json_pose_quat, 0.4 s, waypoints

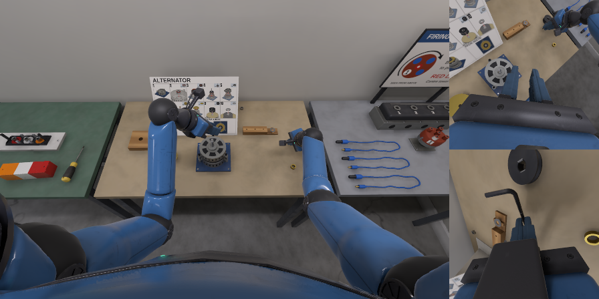R 696 -277 57, 50 9 -86, -76 -43 -49, 4. L 538 78 326, 41 -50 -76, -69 -71 10, 24. Base. Camera 100 5 888, 53 4 -84, 8 -100 0
{"right": {"position": [0.696, -0.277, 0.057], "rotation": [0.175, -0.821, 0.507, -0.194], "gripper": 0.004}, "left": {"position": [0.538, 0.078, 0.326], "rotation": [0.171, 0.876, -0.338, 0.298], "gripper": 0.024}, "base": [0.000, 0.000, 0.000]}

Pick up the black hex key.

{"right": {"rotation": [0.083, -0.956, 0.137, -0.246], "gripper": 0.000}, "left": {"position": [0.565, 0.014, 0.335], "rotation": [0.196, 0.868, -0.364, 0.276]}}
